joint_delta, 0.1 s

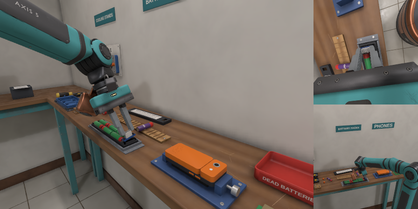R joints -36 -9 122 -24 68 -54, 501 210 56, 24 -30 -92, -96 -18 -19, 21. Camera 343 -256 271, 48 83 -28, 86 -51 -4

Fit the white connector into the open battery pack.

R499502510502491498479
